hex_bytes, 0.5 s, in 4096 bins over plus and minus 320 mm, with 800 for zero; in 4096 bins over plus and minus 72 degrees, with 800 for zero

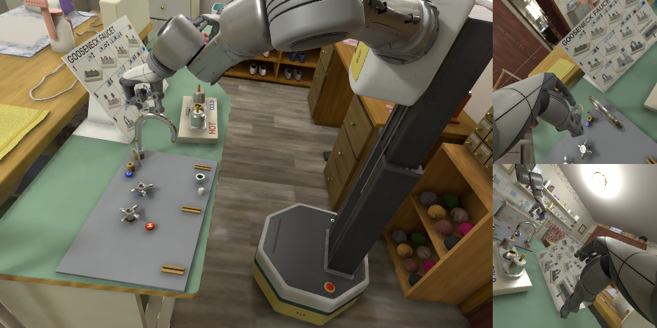R -132 448 1216, -40 79 -47, -52 -62 -59, 104, tips 9 -10 133, 25 112 135, 6 113 135, -11 113 131. L -203 427 660, 0 100 0, 95 0 -32, 9, tips 17 -33 122, 18 -70 123, 7 -48 70, -11 -46 62. Base. Camera 1479, 8 66 75, 99 -12 0

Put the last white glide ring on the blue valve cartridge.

7FF7FE7FF800800800000800800800800800800800800800800800800BAE7A38218027FE8C5FFF800800800800800800800800800800800800800800800
